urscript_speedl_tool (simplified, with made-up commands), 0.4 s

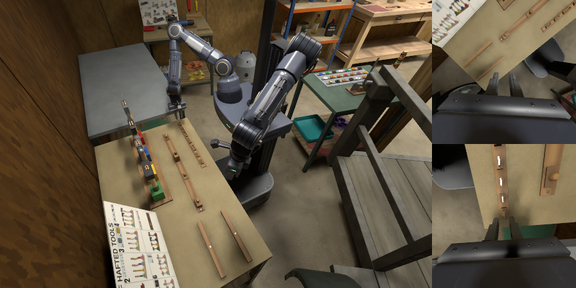R -260 946 1100, 0 100 0, -89 0 -45, 23. L 54 661 445, -16 99 6, 32 0 95, 23. Base. Camera 1746, 0 74 67, 100 1 0

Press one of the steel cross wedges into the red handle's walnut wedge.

right: speedl(in_tool([0.002, 0.000, 0.060, 0.00, 0.00, 0.00]), a=5)
right: rq_move(209)
left: speedl(in_tool([0.000, 0.000, 0.000, 0.00, 0.00, 0.00]), a=5)
left: rq_move(202)
set_base([0.000, 0.000, 0.000])
